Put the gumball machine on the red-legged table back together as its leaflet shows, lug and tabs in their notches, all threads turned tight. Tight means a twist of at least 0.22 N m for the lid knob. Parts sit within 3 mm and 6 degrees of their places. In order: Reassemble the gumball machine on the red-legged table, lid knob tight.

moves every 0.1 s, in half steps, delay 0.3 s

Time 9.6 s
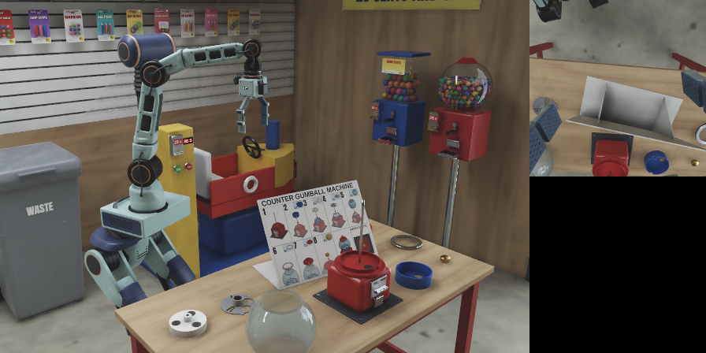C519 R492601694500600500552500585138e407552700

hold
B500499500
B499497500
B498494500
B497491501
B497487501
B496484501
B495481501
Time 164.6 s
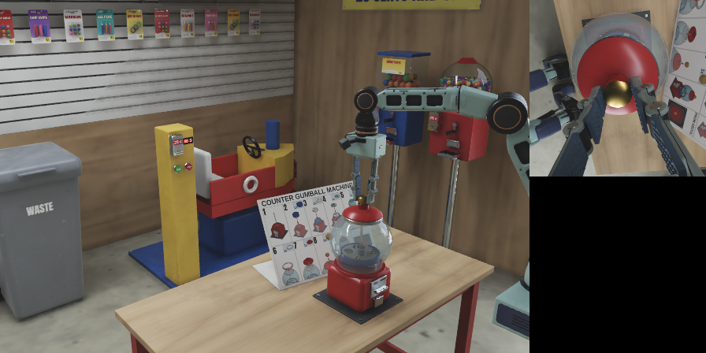C519 R574628599501600499428502569033e653561562

R499502498499506498500
R499502498498508499500
R499502498498508501500
R499502498500508500500
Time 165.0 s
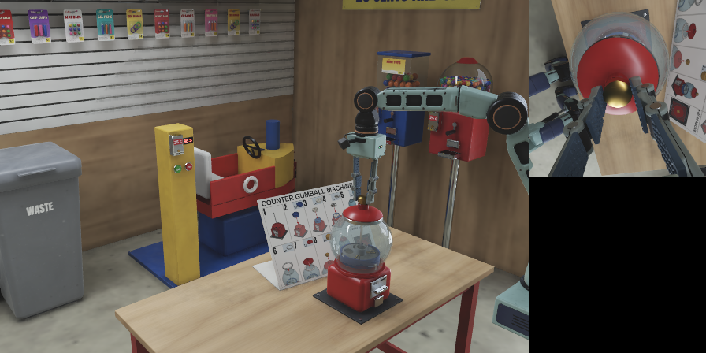C519 R574628599502600499431502572033e652561562

R500500500500500500500
hold
hold
hold
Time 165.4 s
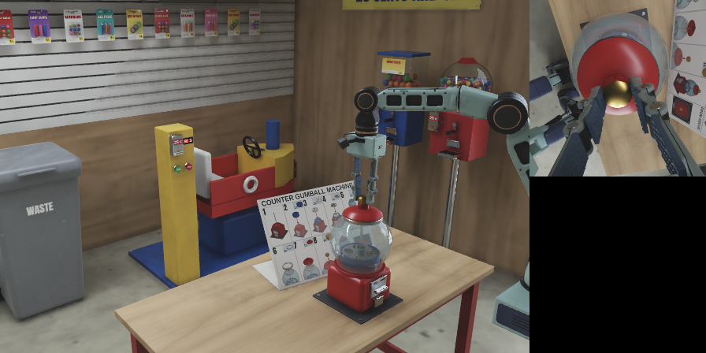C519 R574628598501600499434502575033e653561562

hold
R500500500500498500524
hold
R500498500
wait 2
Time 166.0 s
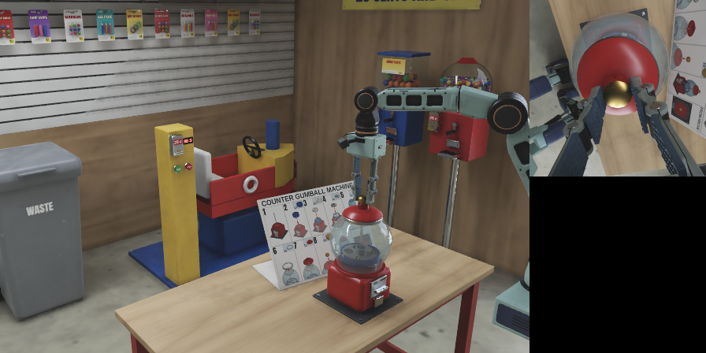C519 R574628598501600499433502574039e653561562

hold
R500480500500500500507
R502458499500500500519
R510434497
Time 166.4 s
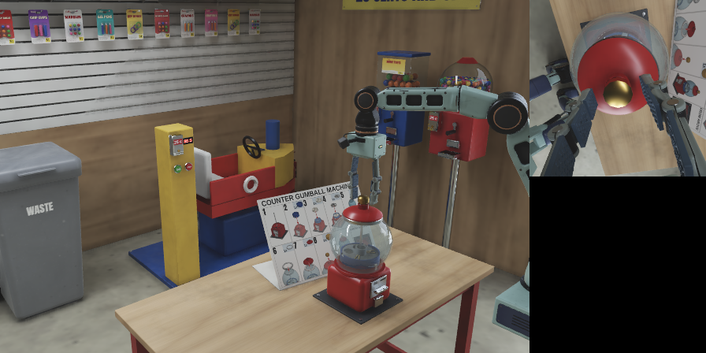C519 R574628598501600499433502574057e653561562

R517424493500500500517
R529428486
R539442481499500498509
R535460484
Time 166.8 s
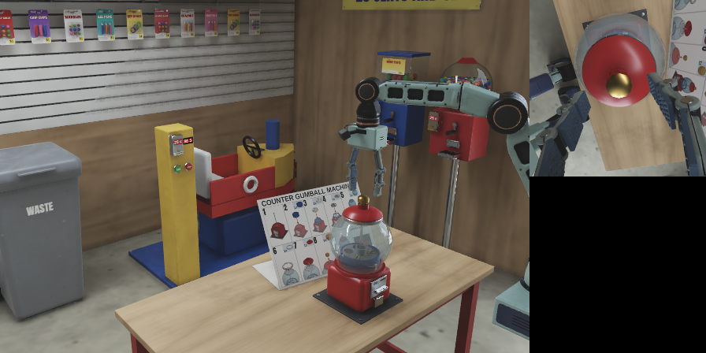C519 R575620598501600499433502574076e653561562

R526476489
R513490494
R503496497
hold
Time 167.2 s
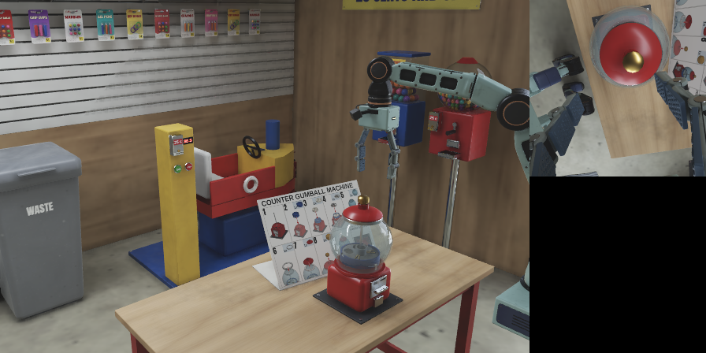C519 R582606595501600499433502574090e659558560

R500502500
hold
hold
hold
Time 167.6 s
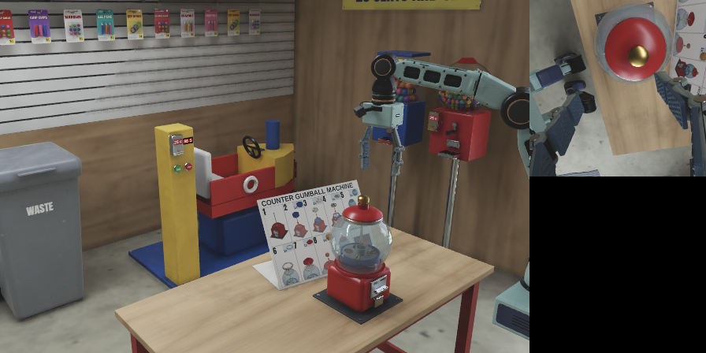C519 R584606594502600499433502574090e660558560

hold
hold
hold
hold
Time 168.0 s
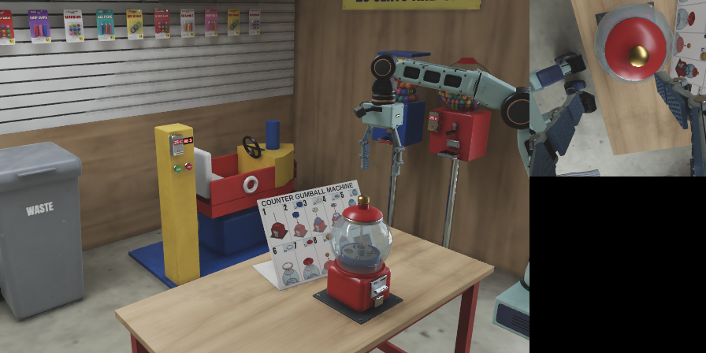C519 R584606594502600499433502574090e660558560

hold
hold
hold
hold
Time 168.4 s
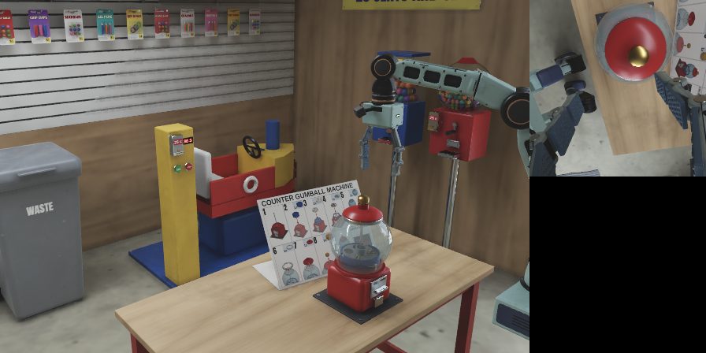C519 R584606594502600499433502574090e660558560

done
